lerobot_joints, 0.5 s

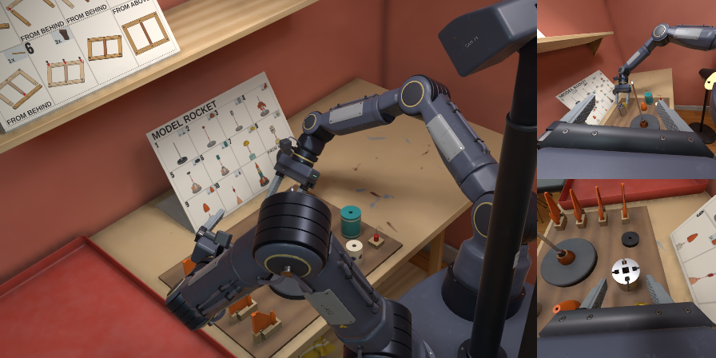R joints 16 66 18 59 10 61 77, 623 -99 81, -1 71 -70, 100 1 0, 70. L joints 36 7 2 123 65 78 20, 388 196 329, 42 -90 -14, -87 -34 -36, 110. Torso joints 539. Base. Camera -367 759 1167, 61 -51 -61, -69 -72 -8
{"right_j1.pos": 15.6, "right_j2.pos": 66.0, "right_j3.pos": 17.9, "right_j4.pos": 58.6, "right_j5.pos": 10.3, "right_j6.pos": 60.7, "right_j7.pos": 76.9, "right_grip.pos": 63, "left_j1.pos": 36.5, "left_j2.pos": 7.1, "left_j3.pos": 2.5, "left_j4.pos": 122.9, "left_j5.pos": 65.5, "left_j6.pos": 77.7, "left_j7.pos": 20.3, "left_grip.pos": 100, "t1.pos": 538.6, "forward.pos": 0.0, "left.pos": 0.0, "turn_left.pos": 0.0}

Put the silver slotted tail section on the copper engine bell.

{"right_j1.pos": 14.3, "right_j2.pos": 68.9, "right_j3.pos": 18.0, "right_j4.pos": 59.3, "right_j5.pos": 10.8, "right_j6.pos": 56.1, "right_j7.pos": 76.5, "right_grip.pos": 55, "left_j1.pos": 36.5, "left_j2.pos": 7.2, "left_j3.pos": 2.5, "left_j4.pos": 122.9, "left_j5.pos": 65.5, "left_j6.pos": 77.7, "left_j7.pos": 20.3, "left_grip.pos": 100, "t1.pos": 538.6, "forward.pos": 0.1, "left.pos": -0.1, "turn_left.pos": 0.0}
